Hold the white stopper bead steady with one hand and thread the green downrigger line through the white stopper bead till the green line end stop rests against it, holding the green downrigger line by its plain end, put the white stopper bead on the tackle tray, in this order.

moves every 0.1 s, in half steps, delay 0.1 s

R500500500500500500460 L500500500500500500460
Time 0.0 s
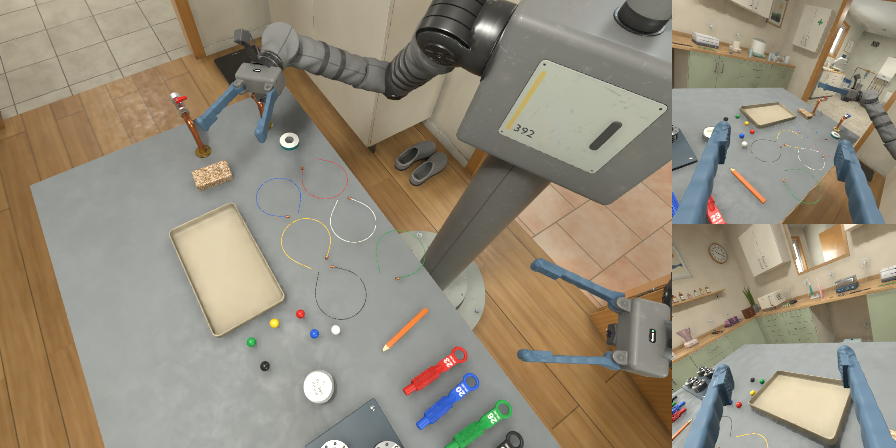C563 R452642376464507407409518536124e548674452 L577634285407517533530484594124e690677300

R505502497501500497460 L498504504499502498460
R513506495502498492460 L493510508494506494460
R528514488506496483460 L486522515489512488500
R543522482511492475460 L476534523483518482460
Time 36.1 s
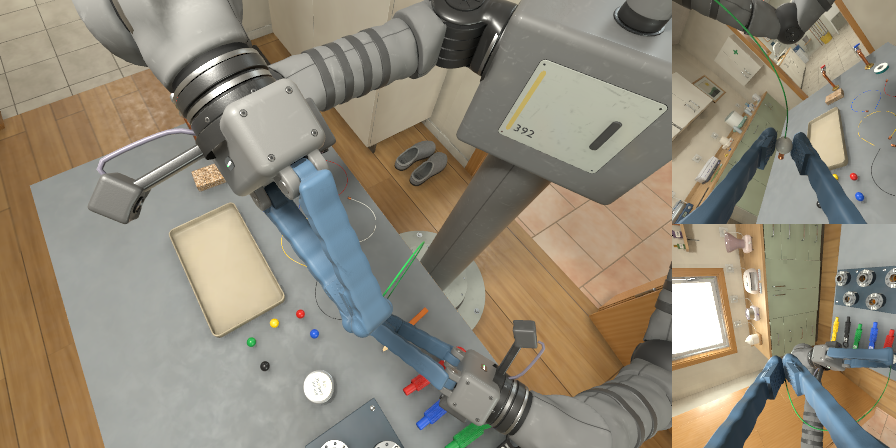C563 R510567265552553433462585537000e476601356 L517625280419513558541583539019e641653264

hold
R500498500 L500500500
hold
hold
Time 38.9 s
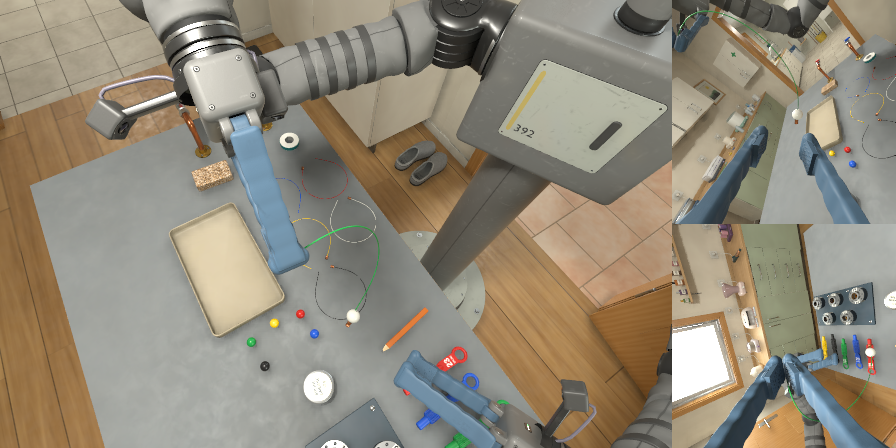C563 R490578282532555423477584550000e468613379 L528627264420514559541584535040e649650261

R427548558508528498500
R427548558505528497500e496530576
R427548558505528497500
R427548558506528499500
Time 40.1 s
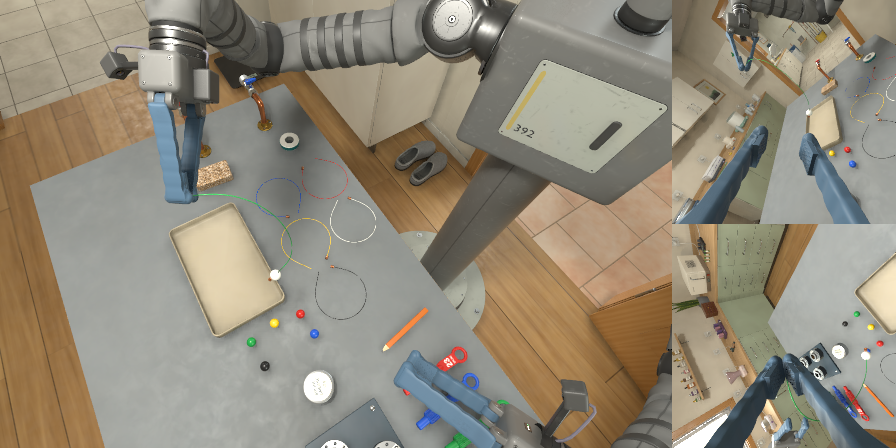C563 R452603312494562422511578561000e471625417 L528627264420514559541584535040e649650261

R428548560507530496500e519520545
R428548560506530499500e519524537
R429548557506528499500
R434544554506528499500
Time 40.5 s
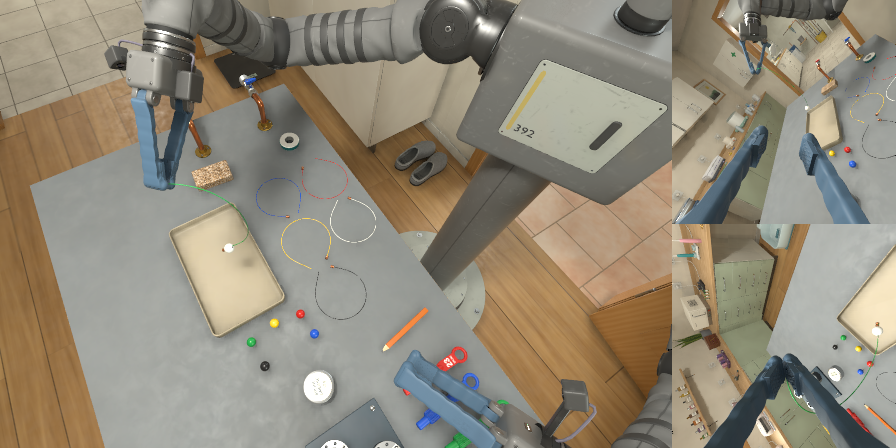C563 R438613325480565427525576560000e475630427 L528627264420514559541584535040e649650261

R441540550506526499500
R447536545506522499500
R453532539505520497500
R457528534503518498500
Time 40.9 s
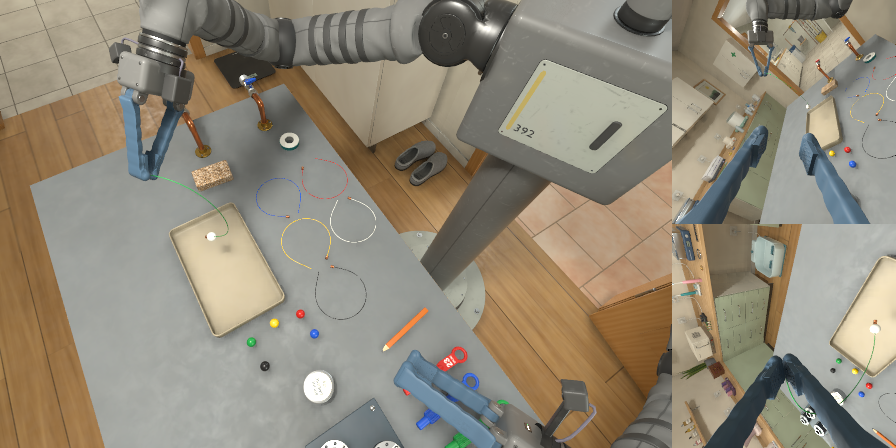C563 R428619333471567432534574559000e477632431 L528627264420514559541584535040e649650261

R464524530503516498500
R471520526503512501500
R477516520503510501500
R483512515
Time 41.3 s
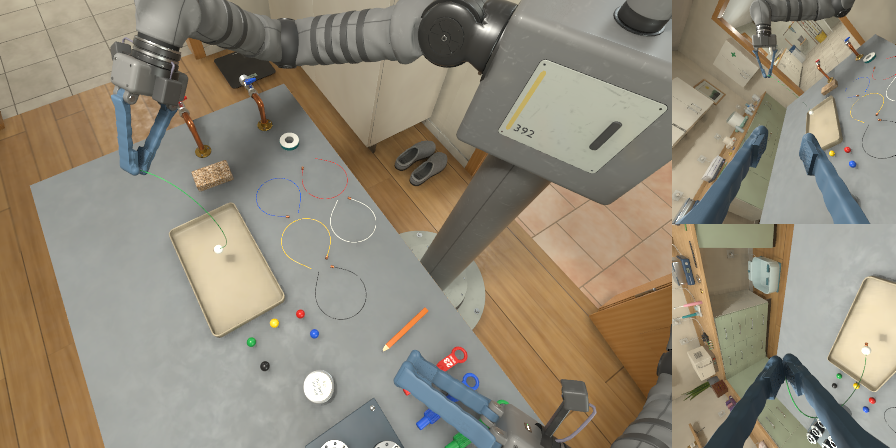C563 R422624338465569436540572556000e479634433 L528627264420514559541584535040e649650261

R489508509502504499500
hold
R498500501
hold
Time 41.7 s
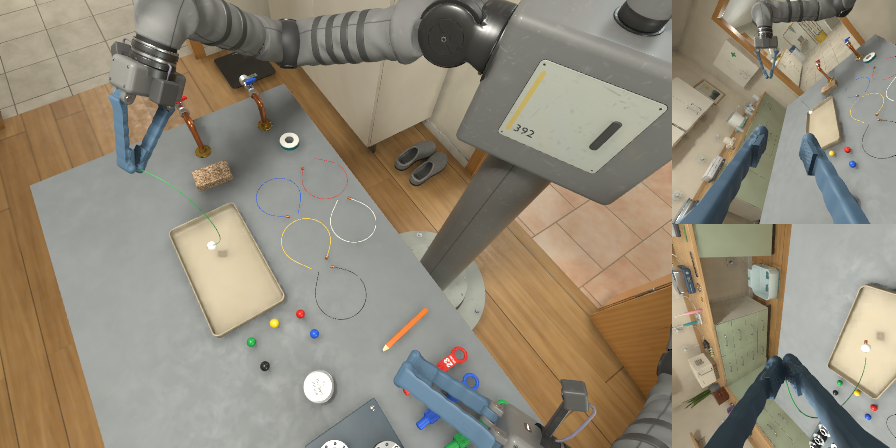C563 R419625340464569438542572556000e479634433 L528627264420514559541584535040e649650261

hold
hold
hold
hold
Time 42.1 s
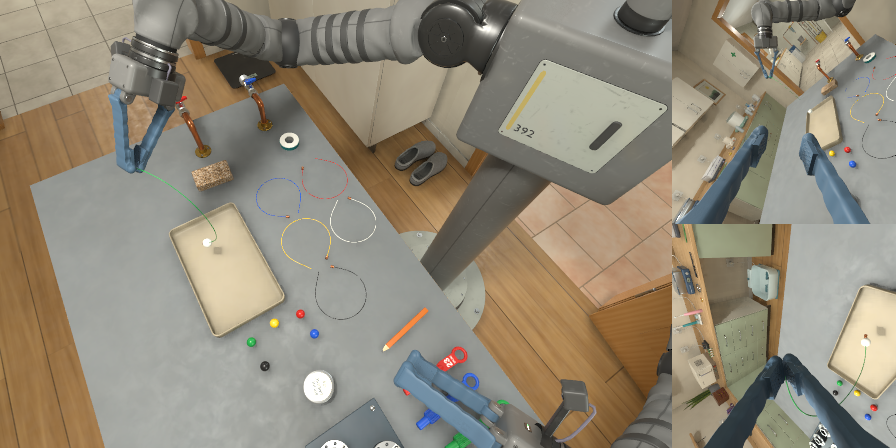C563 R419625340464570438542572556000e479634433 L528627264420514559541584535040e649650261

hold
hold
hold
hold
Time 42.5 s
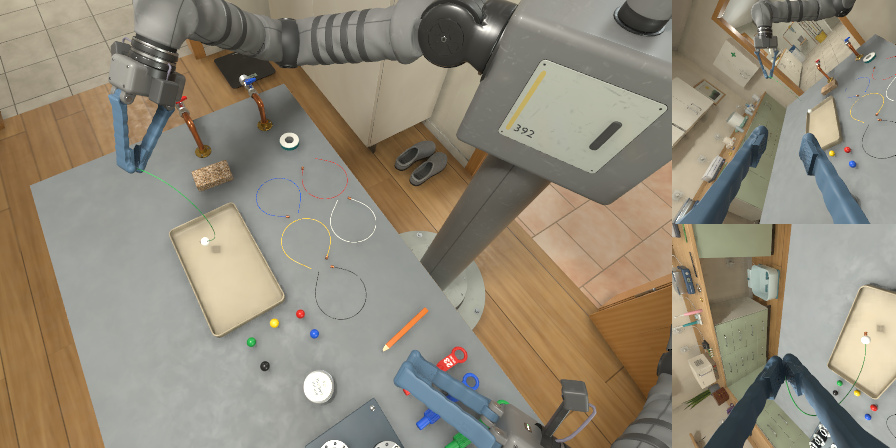C563 R419625340464570438542572556000e479634433 L528627264420514559541584535040e649650261

hold
hold
hold
R500506500
R500512500
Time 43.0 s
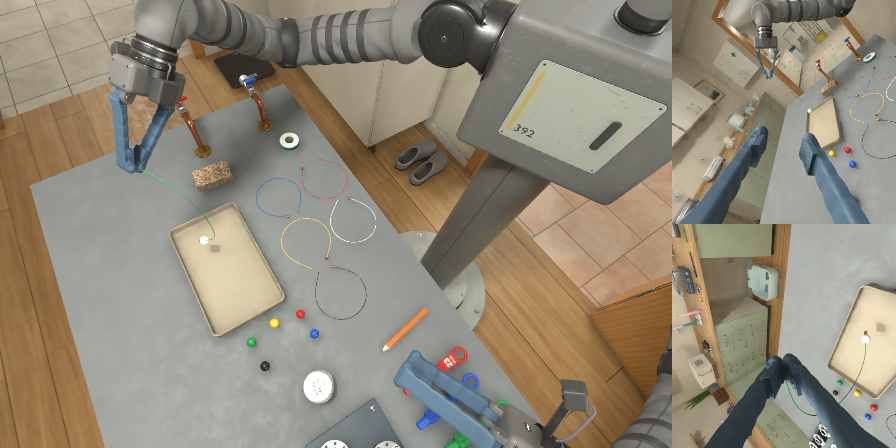C563 R419625340464570438542572556000e479634433 L528627264420514559541584535040e649650261

R500524500
R500534500
R500542500
R500546500
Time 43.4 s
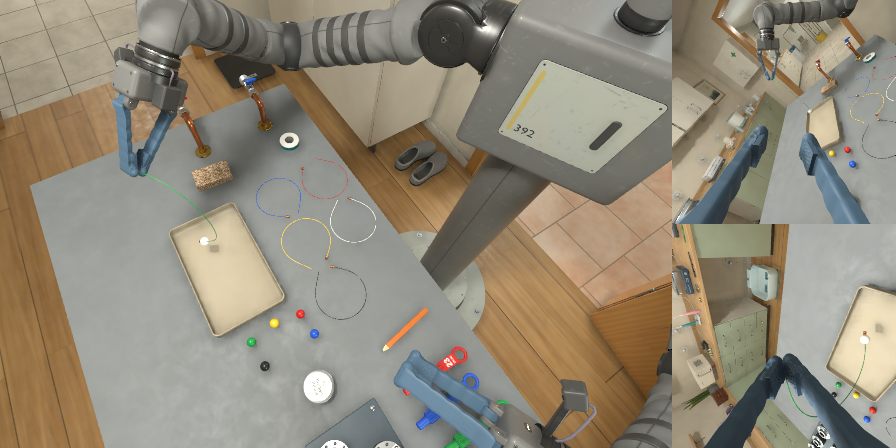C563 R419630340464570438542572556000e481638433 L528627264420514559541584535040e649650261

R502544499e516520512
R503544498e514516513
R506540494502502499500
R508538491
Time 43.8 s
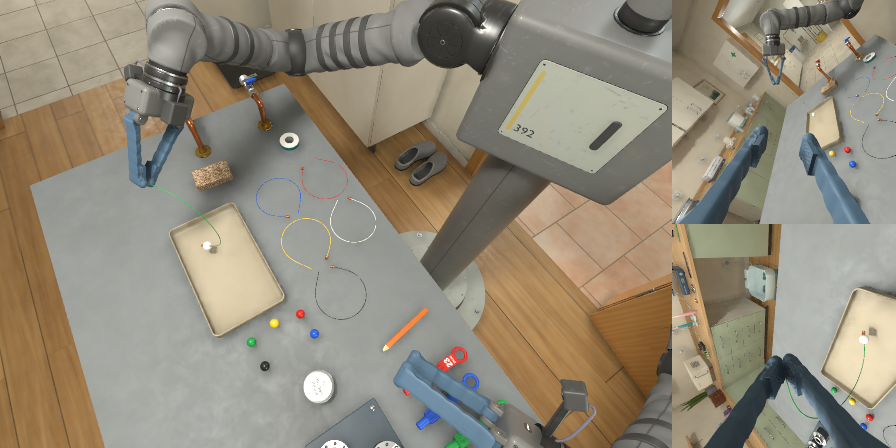C563 R419637340463570438542572556000e483641435 L528627264420514559541584535040e649650261

R510536490
R512534489502500499500
R512532489503500498500
R511532487
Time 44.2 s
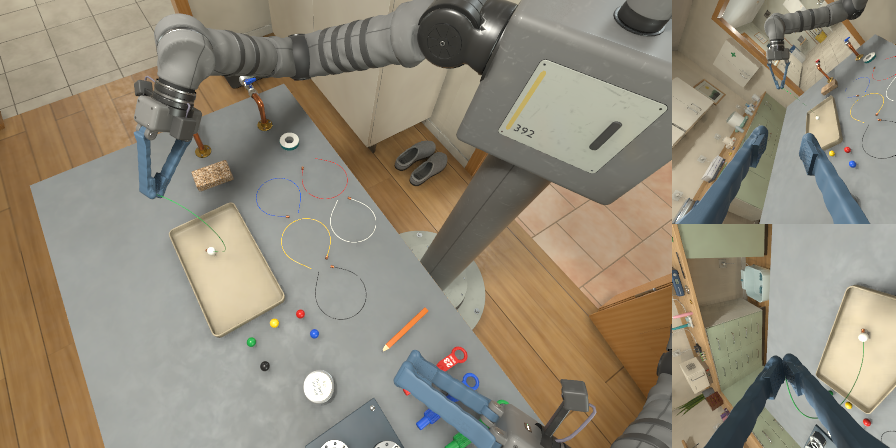C563 R421644339463570439543571556000e485644435 L528627264420514559541584535040e649650261

R512532489503500498500e503502505
R512532489e502494511
R512532489503500498500e502494511
R512532489e504504502
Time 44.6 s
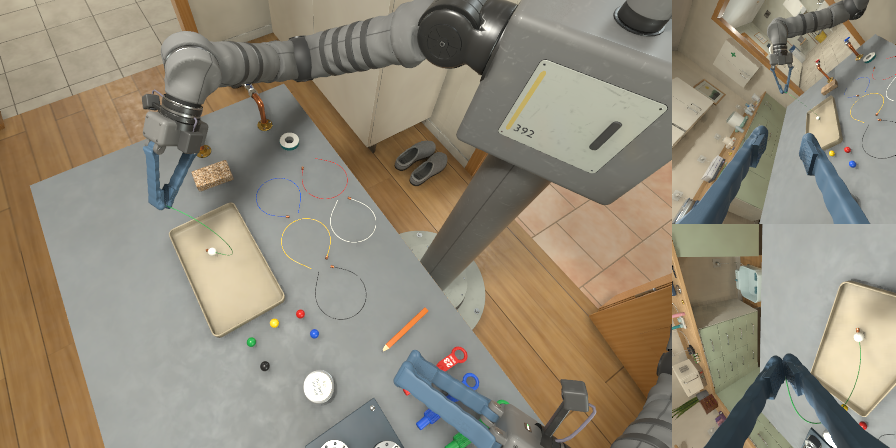C563 R423649336464572441544569557000e486645435 L528627264420514559541584535040e649650261

R511532487501502497500e505510497
R514534488501502497500e507514496
R513534486502502496500e506512494
R513536486503500498500
